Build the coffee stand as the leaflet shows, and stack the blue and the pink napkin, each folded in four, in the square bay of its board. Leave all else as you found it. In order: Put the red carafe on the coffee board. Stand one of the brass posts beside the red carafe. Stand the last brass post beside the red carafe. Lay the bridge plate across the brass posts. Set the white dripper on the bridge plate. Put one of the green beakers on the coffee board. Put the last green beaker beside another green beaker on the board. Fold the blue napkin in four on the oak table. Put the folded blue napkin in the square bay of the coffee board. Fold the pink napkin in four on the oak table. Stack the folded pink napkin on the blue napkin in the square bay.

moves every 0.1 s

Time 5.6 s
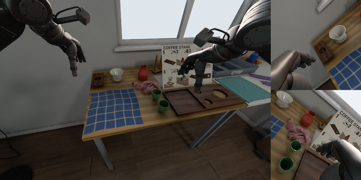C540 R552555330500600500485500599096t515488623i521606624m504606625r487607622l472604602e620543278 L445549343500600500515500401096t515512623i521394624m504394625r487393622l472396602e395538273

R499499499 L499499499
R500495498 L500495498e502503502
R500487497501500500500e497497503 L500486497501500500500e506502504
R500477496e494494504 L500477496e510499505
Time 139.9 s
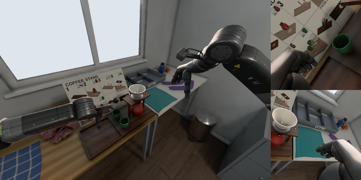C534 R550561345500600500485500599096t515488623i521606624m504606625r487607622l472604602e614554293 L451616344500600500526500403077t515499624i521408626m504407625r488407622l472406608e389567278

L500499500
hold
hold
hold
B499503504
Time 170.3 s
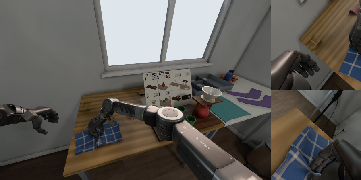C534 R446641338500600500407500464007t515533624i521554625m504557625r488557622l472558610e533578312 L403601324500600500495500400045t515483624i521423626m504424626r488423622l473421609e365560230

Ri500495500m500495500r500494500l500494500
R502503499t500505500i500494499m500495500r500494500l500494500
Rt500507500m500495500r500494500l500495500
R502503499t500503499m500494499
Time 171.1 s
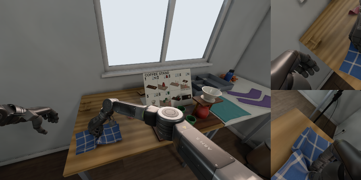C534 R447640338500600500407500463000t514538625i520550625m504550625r488548622l472549610e534578312 L403601324500600500495500400045t515483624i521423626m504424626r488423622l473421609e365560230

Rm501492496
hold
R502502499
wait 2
R502494499
R502484499
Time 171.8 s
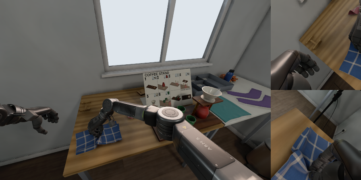C534 R447640338500600500407500463000t514539625i520550625m505550625r488548622l472549610e534578312 L403601324500600500495500400045t515483624i521423626m504424626r488423622l473421609e365560230

R502472500
R502463500500502500500
R504458501500505500500
R507457503500507500500e514473507
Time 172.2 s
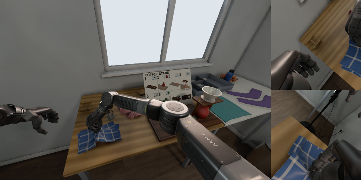C534 R447627338500600500406500466000t514539625i520550625m505549625r488548622l472549610e537571314 L403601324500600500495500400045t515483624i521423626m504424626r488423622l473421609e365560230

R512458505500508500500
R516457509500510500500
R520458511500514500500
R523459513500518500500
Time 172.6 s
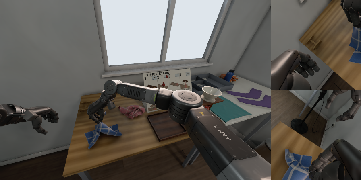C534 R453610341501600500402501480000t514539625i520550626m505550625r488548622l472549610e546560317 L403601324500600500495500400045t515483624i521423626m504424626r488423622l473421609e365560230

R526465515500519500500e530472501
R529470517500520500500
R532477519500520500500
R534484520500520500500
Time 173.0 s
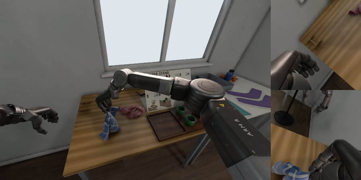C534 R463598348500600500400500508000t514539624i520550626m505550625r488548622l472549610e558550317 L402601324500600500495500400045t515483624i521423626m504424626r488423622l473421609e365560230

R537491522500520500500
R539495522500520500500e530489495
R540498523500519500500e528489494
R540499523500520500500
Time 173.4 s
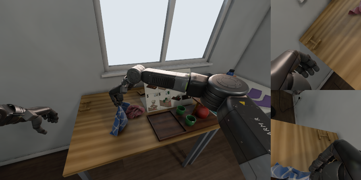C534 R478596358500600500406500535000t514539624i520550626m505550625r488548622l472549610e571546315 L402601324500600499495499400045t515483624i521423626m504424626r488423622l473421609e365560230

R540500523500520500500
R539500523500520500500
R540500524500520500500
R539500523501519500500e516493494
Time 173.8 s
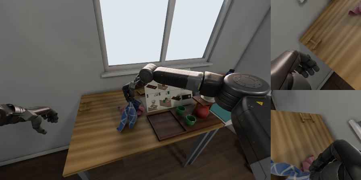C534 R494596367500600499420500560000t514540624i520550626m505550625r488548622l472549610e580544312 L402601324500600500495500400045t515483624i521423626m504424626r488423622l473421609e364559230

R540500523501519499500t504530486e515491493
R540500523500520499500
R540501523500520500500
R540500524501520500500
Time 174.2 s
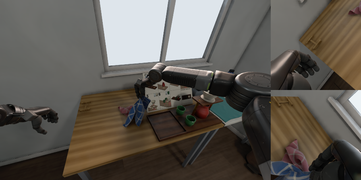C534 R508597376501600499436501577000t514540624i520551626m505550625r488548622l472549610e586542310 L402601324500600500495500400045t515483624i521423626m504424626r488423622l473421609e364560230

R539500523501520500500
R539500523500520500500e506498497
R539500523500518500500e504498498
R537499522500515499500e502499499
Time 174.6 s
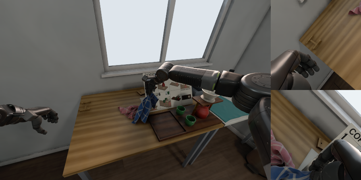C534 R523598386500600500460500592000t514540624i521551626m505550625r488548622l472549610e589542308 L402601324500600500495500400045t515483624i521423626m504424626r488423622l473421609e364560230

R531500518500510499500e503502498
R524499513e503503499
R520499511501501500500e503503499
R519501510
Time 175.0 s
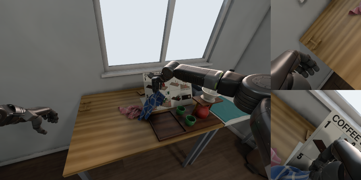C534 R535598394501600500471500596000t514540624i521551626m505550625r488548622l472549610e590543308 L402601324500600499495499400045t515483624i521423626m504424626r488423622l473421609e364560230

R515498509
R512499506
R507498503
hold
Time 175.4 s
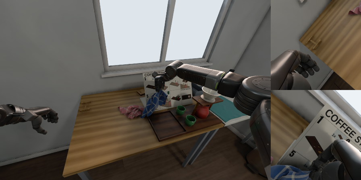C534 R540598397501600500471500596000t514540624i521551626m505550625r488548622l472549610e591544308 L402601324500600500495500400045t515483624i521423626m504424626r488423622l473421609e364560230

hold
hold
hold
hold
